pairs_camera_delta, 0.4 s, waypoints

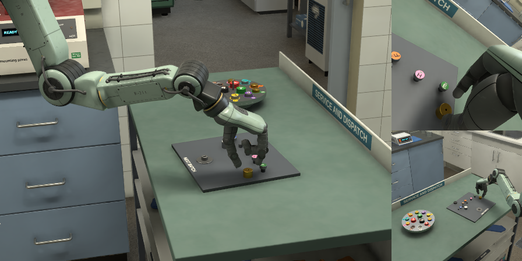R 129 72 1606, 8 92 39, 99 -11 4, 17, tips 20 31 149, 20 82 151, 8 52 89, -13 48 80. Base. Camera 1640, -3 -92 -39

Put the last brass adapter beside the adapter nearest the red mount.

position x=+1 y=+22 z=+10 thumb thumb_x=+0 thumb_y=+0 thumb_z=+0 index index_x=+0 index_y=+0 index_z=-1 middle middle_x=+0 middle_y=+0 middle_z=+0 ring ring_x=+0 ring_y=+0 ring_z=+0 | base forward=+0 left=+0 turn_left=+0.0
